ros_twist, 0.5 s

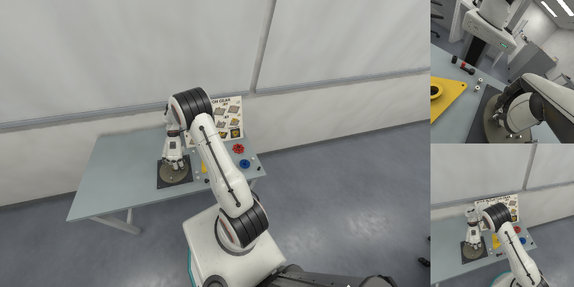R 511 92 43, -6 3 -100, -90 42 7, 4, tips 22 54 176, 34 80 178, 8 78 177, -14 59 81, -31 58 74. Camera 10 121 804, 56 -30 -77, -47 -88 0

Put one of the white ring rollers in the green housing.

twist: {linear: {x: 0.000, y: 0.000, z: 0.000}, angular: {x: 0.00, y: 0.00, z: 0.00}}
gripper: {position: 0.016}
thumb: {thumb_x: -0.002, thumb_y: -0.016, thumb_z: 0.004}
index: {index_x: 0.002, index_y: 0.011, index_z: 0.003}
middle: {middle_x: 0.002, middle_y: 0.012, middle_z: 0.003}
ring: {ring_x: 0.000, ring_y: -0.001, ring_z: 0.013}
little: {little_x: 0.001, little_y: -0.004, little_z: 0.015}
